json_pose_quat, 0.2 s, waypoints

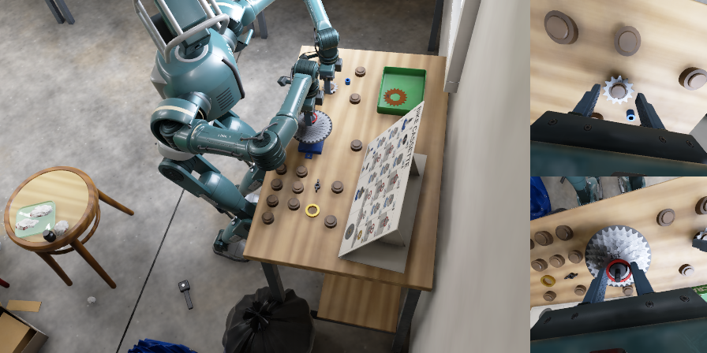R 376 2 138, 0 0 -100, -3 100 0, 41. L 388 237 38, 1 -1 -100, -3 100 -1, 63. Base. Camera 691 -1012 1462, -25 48 -84, 95 27 -13
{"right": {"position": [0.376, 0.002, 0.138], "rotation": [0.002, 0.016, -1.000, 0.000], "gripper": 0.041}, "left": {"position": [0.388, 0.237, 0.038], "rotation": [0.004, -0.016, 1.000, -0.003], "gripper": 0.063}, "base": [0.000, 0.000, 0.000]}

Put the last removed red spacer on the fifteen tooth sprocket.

{"right": {"position": [0.375, 0.001, 0.135], "rotation": [0.003, 0.012, -1.000, -0.001], "gripper": 0.031}, "left": {"position": [0.388, 0.237, 0.033], "rotation": [0.005, -0.020, 1.000, -0.002]}}
